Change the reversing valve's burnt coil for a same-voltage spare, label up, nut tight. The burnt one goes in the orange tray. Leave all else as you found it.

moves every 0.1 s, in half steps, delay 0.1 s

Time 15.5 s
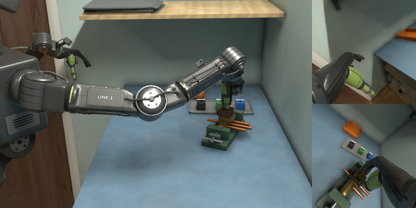C524 R557634551500600500522500598020t511528624i525563625m504564625r490543556l478542551e491608496 L414629637534594507464520409096t515512623i524395624m506394625r490460567l479461559e334637638

Rt504497500r500498507l501498506
Rt502500500m501499500r500499504l501499503
Rr500501504l500500502
R497496497r500500502l500500502
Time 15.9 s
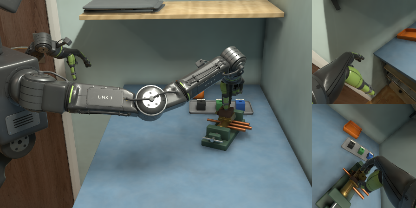C524 R557634551500600500522500597030t515524624i524569625m506569626r490541562l479539556e491608496 L414629637534594507464520409096t515512623i524395624m506394625r490460567l479461559e334637638

Rr500500502
hold
Rr500500502l501500502
R497498500
Rr500499501
hold
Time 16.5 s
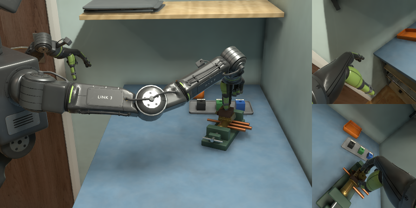C524 R557634550500600500522500597029t515524624i524569625m506569625r490541566l479539559e491608496 L414629637534594507464520409096t515512623i524395624m506394625r490460567l479461559e334637638

R496498504r500499500
R485498522
R478498539
R492498521
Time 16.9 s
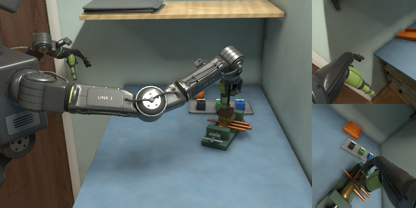C524 R556635553500600500522500597030t515523624i524569625m506569625r490540566l479539559e491608496 L414629637534594507464520409096t515512623i524395624m506394625r490460567l479461559e334637638

R510496496t500503500
R525496486t499505500
R532496490
R535496500t495507499
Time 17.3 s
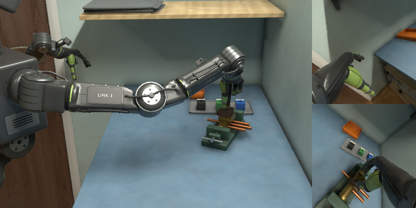C524 R558635553499600500522500597034t519520625i524569625m506569625r490540566l479539559e491606499 L414629637534594507464520409096t515512623i524395624m506394625r490460567l479461559e334637638

R527496503t494509498
R507496478t497509498
R496496445t499505499
R487498447t501499500
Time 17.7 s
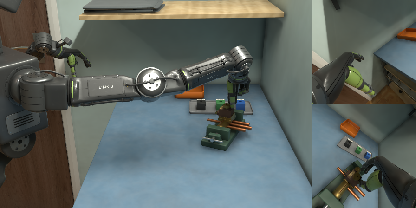C524 R563635550500600500522500598026t513528624i524569625m506569625r490540566l479539559e491597505 L414629638534594507464520409096t515512623i524395624m506394625r490460567l479461559e334636638

R475496485t502497501
R464498508
R455498513i500493499
R455498503i500491499e496528463
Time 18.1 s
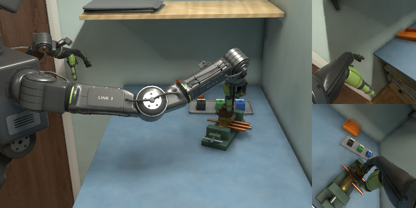C524 R558635547500600500523500597031t515526624i524575626m506569625r490540566l479539559e491607495 L414629637534594507464520409096t515512623i524395624m506394625r490460567l479461559e334637638

R458498498t500499500i499491499
R477498516i500497500
R506498548i500501500m500491498
R520498549i500503500m500493498
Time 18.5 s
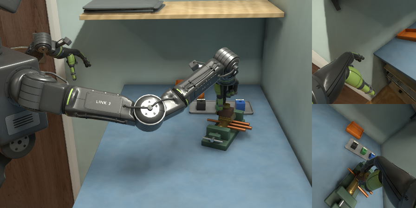C524 R553634550500600500523500597028t515525624i523566625m506570625r490540566l479539559e490612489 L414628637534594507464520409096t515512623i524395624m506394625r490460567l479461559e334637638

R520496517m500499500
R523496490
R528496486m500502501
R536496495t494503499
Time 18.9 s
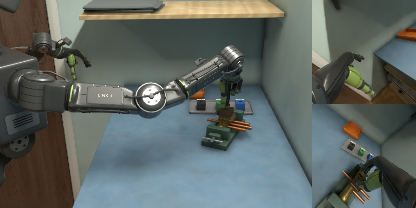C524 R557635553499600500522500597031t521521625i523569625m506568625r490540566l479539559e491607498 L413629637534594507464520409096t515512623i524395624m506394625r490460567l479461559e334637638

R532498506t493506499
R515496492t495507499
R499494457t498505499
R490496441t500501500
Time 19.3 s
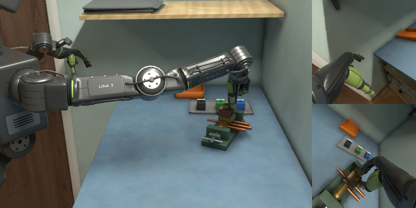C524 R563635552499600500522500598028t513526624i523569625m506569625r490540566l479539559e491596506 L414629638534594507464520409096t515512623i524395624m506394625r490460567l479461559e334637638

R479498468t502499500
R469498501
R458498513
R453498510t501499500i501492499
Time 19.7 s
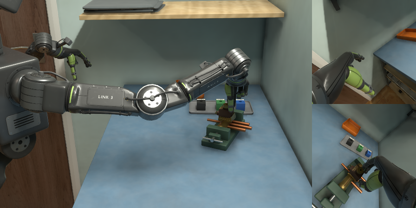C524 R559635547501600500523500597031t514526624i523576626m506569625r490540566l479539559e491606495 L414629637534594507464520409096t515512623i524395624m506394625r490460567l479461559e334637638

R455498500i501490499
R466498507i501493499
R494498535i500499500m501491497
R517500555i500502500m500491497
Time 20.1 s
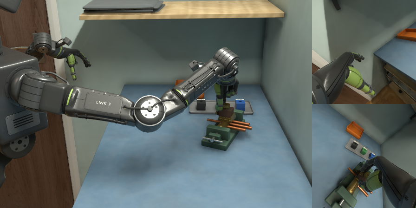C524 R552634549501600500523500597029t515525624i524566625m506572626r490540566l479539559e490613489 L414629637534594507464520409096t515512623i524395624m506394625r490460567l479461559e334637638

R522498534m500497499
R523496498m500501500
R526494484t498501500m500502501
R533496489t494502500
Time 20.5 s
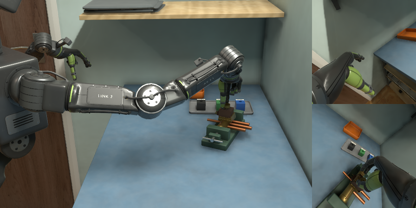C524 R557635554499600500522500597030t521523625i524568625m506568624r490540566l479539559e491607498 L414629638534594507464520409096t515512623i524395624m506394625r490460567l479461559e334637638

R534498502t492504500
R523498501t493507499
R506496473t497506499
R494494443t500502499
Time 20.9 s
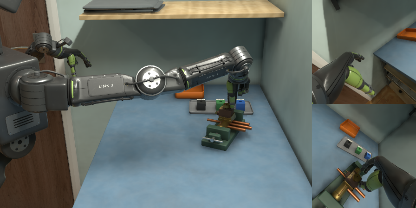C524 R563635553499600500522500598028t513525625i524568625m506569625r490540566l479539559e490596507 L414629638534594507464520409096t515512623i524395624m506394625r490460567l479461559e334637638

R484496452t502499500
R474498489
R463500509
R454498515t501499500i501494499
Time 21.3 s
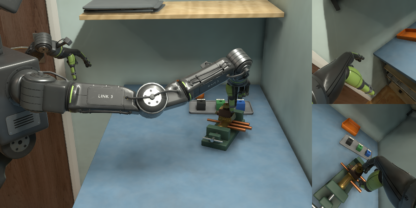C524 R561635546501600500523499597031t514525624i523575626m506569625r490540566l479539559e491605496 L414629637534594507464520409096t515512623i524395624m506394625r490460567l479461559e334637638

R471496513i500491499
R496496517i500491499
R506498516m500495499
Ri500497500
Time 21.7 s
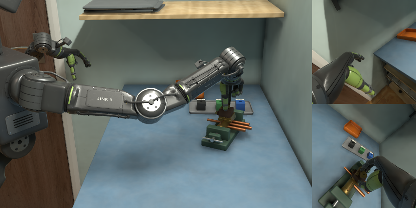C524 R557634550500600500522500597028t515525624i524567625m506570625r490540566l479539559e491609494 L414629637534594507464520409096t515512623i524395624m506394625r490460567l479461559e334637638

Ri500502500m500499500
Ri500503500m500501500
R497496500i500503500
hold
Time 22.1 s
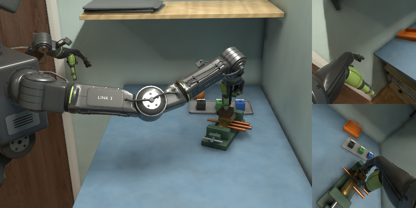C524 R557635550500600500522500597028t515525624i524567625m506568625r490540566l479539559e491608496 L414629637534594507464520409096t515512623i524395624m506394625r490460567l479461559e334637638

R494496508
R484496528
R481498536
R495498515
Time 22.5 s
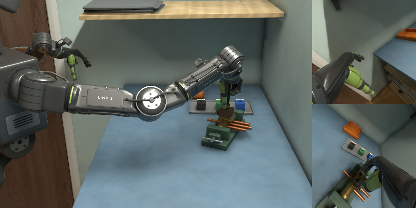C524 R556635554500600500522500597032t515521625i524568625m506569625r490540566l479539559e491609497 L414629637534594507464520409096t515512623i524395624m506394625r490460567l479461559e334637638

R513496494t500505500
R525496489t499506499
R532496493t496506499
R534496502t494508499
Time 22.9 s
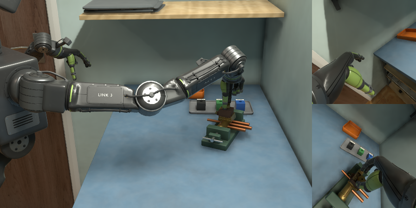C524 R559634553499600500522500597034t519519625i524568625m506569625r490540566l479539559e491606500 L414629637534594507464520409096t515512623i524395624m506394625r490460567l479461559e334637638

R523496501t495510498
R504496475t498508499
R496496445t500503500
R487498450t501498501
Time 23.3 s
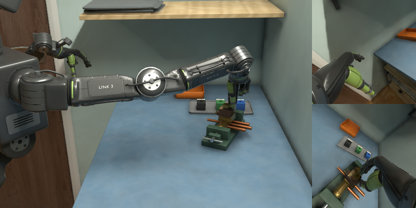C524 R563635550500600500522500598025t513529624i524568625m506569625r490540566l479539559e491597506 L414629638534594507464520409096t515512623i524395624m506394625r490460567l479461559e334637638

R474498486t502496501
R463498509i500498500e498536464
R454498515i501495500
R455498503i501492499
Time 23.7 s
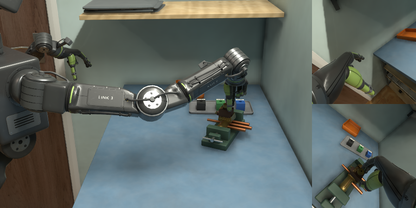C524 R558634547501600500523500597031t515526625i524575626m506569625r490540566l479539559e491607494 L414629637534594507464520409096t515512623i524395624m506394625r490460567l479461559e334636638

R458498498i500492499
R477500516i500497500m501493499
R506500548i500501500m500490498
R520498549m500492498
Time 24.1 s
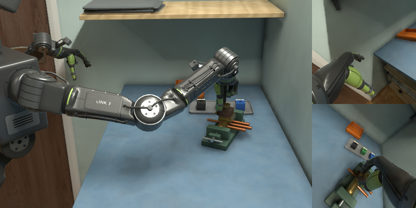C524 R553635550500600500523500597028t515525625i524567625m507571626r490540566l479539559e490612489 L414629637534594507464520409096t515512623i524395624m506394625r490460567l479461559e334636638

R520496517m500499500
R523494490m500502500
R529496485
R537496493t493502499
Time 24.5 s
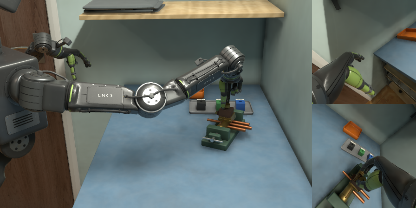C524 R557634553499600500522500597031t521522625i524569625m506568625r490540566l479539559e491607499 L413629637534594507464520409096t515512623i524395624m506394625r490460567l479461559e334636638

R534496507t492505498
R514496495t494506498
R499496463t499502499
R495496440t502500500
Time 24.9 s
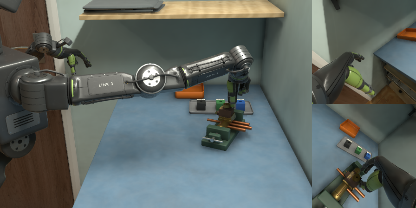C524 R563635552499600500522500598028t512526624i524569625m506569625r490540566l479539559e490595507 L414629638534594507464520409096t515512623i524395624m506394625r490460567l479461559e334636638

R481496464t503499501
R470498497t502499501
R461500514
R453498513i501493499
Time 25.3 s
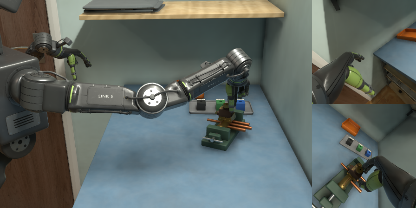C524 R560634546501600500523499597032t515525624i523575626m506569625r490540566l479539559e491605496 L414629637534594507464520409096t515512623i524395624m506394625r490460567l479461559e334636638

R453496502i500491499
R459498499i499492499
R486500526i500499500m500491498
R514498555i500502500m500490498
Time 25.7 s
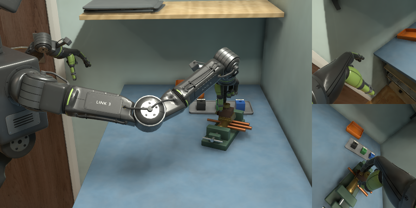C524 R552634548501600500523500597030t515525624i524566625m507575626r490540566l479539559e490613489 L414629637534594507464520409096t515512623i524395624m506394625r490460567l479461559e334636638

R522496542
R519496507m500500501
R523496487m500502501
R532496487t495502499
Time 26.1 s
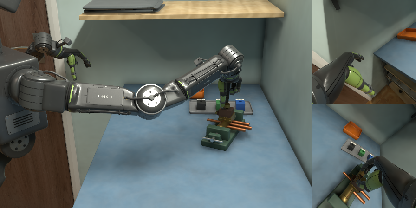C524 R557634554499600500522500597029t520523625i524569625m506567625r490540566l479539559e490608498 L414629638534594507464520409096t515512623i524395624m506394625r490460567l479461559e334636638

R537498499t492503499
R529498506t492506499
R509496486t496505499
R495494456t500502500
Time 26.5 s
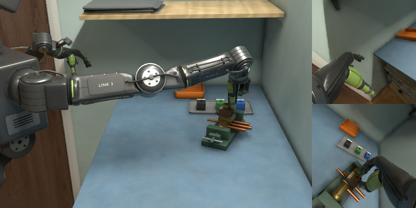C524 R563635553499600500522500598028t513525624i524569625m506569626r490540566l479539559e490595508 L414629638534594507464520409096t515512623i524395624m506394625r490460567l479461559e334636638

R492498443t502500500
R480496472t503499500
R469498504
R458498513
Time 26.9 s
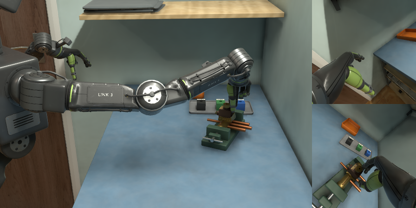C524 R562634545501600500523500597030t514525624i523573626m506569626r490540566l479539559e491604497 L414629637534594507464520409096t515512623i524395624m506394625r490460567l479461559e334636638

R457498515i501493500
R482498513i501491499
R503498516i500493499
R506498513i500496499m500496498
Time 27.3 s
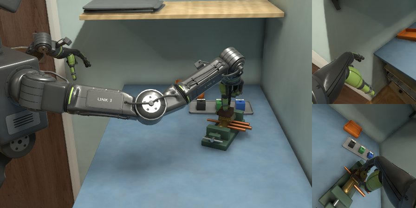C524 R557634549500600500523500597029t515525624i524568626m506571626r490540566l479539559e490610493 L413629637534594507464520409096t515512623i524395624m506394625r490460567l479461559e334636638

Ri500499500m500499499
Ri500502501
hold
Ri500502500
hold
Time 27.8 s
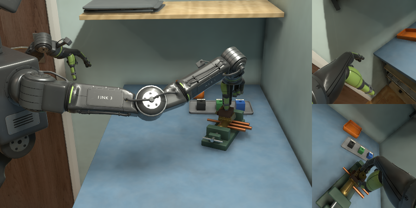C524 R558635550500600500522500597028t515525624i524568626m506568625r490540566l479539559e491608496 L414629637534594507464520409096t515512623i524395624m506394625r490460567l479461559e334636638

hold
R497496503
hold
hold
R496498501
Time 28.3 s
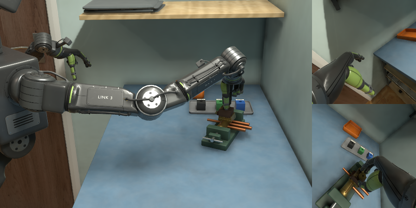C524 R558634551500600500522500597028t515525624i524569625m506568625r490540566l479539559e491608497 L414629637534594507464520409096t515512623i524395624m506394625r490460567l479461559e334636638

R485496522
R475494538
R490494522t500501500
R510496496
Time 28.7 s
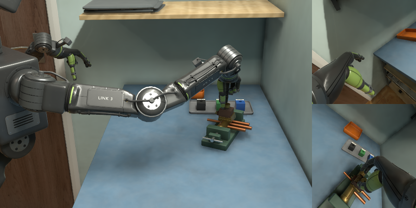C524 R555634555500600500522500597032t516521624i524569625m506569625r490540566l479539559e490609498 L414629637534594507464520409096t515512623i524395624m506394625r490460567l479461559e334636638

R523496487t498504500
R532498490t495504500
R537498499t492506499
R528498501t492510498
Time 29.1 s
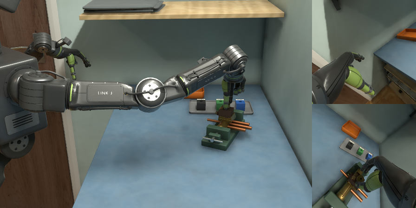C524 R560634553499600500523500597035t518518625i524569625m506569625r490540566l479539559e491604502 L414629637534594507464520409096t515512623i524395624m506394625r490460567l479461559e334636638

R508496479t496511498
R496494445t500504499
R486496448t502498500
R472496484t502496501
